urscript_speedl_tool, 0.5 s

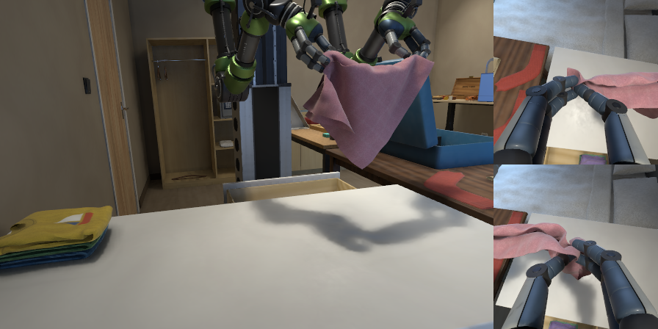R 169 -46 714, 26 71 -65, -91 -5 -42, 0, tips 0 -5 146, 12 3 148, -12 3 146. L 398 -47 770, 16 75 -65, -96 -2 -27, 0, tips 0 6 144, 12 -5 146, -12 -2 147. Base. Camera 1149, -1 24 97, 100 4 0

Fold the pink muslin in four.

speedl(in_tool([0.000, 0.001, -0.001, 0.00, 0.00, 0.00]), a=5) # right
rq_move(255) # right
set_thumb([0.000, 0.000, 0.000]) # right
set_index([0.000, 0.000, 0.000]) # right
set_middle([0.000, 0.000, 0.000]) # right
speedl(in_tool([-0.001, 0.000, 0.000, 0.00, 0.00, 0.00]), a=5) # left
rq_move(255) # left
set_thumb([0.000, 0.000, 0.000]) # left
set_index([0.000, 0.000, 0.000]) # left
set_middle([0.000, 0.000, 0.000]) # left
set_base([0.000, 0.000, 0.000])
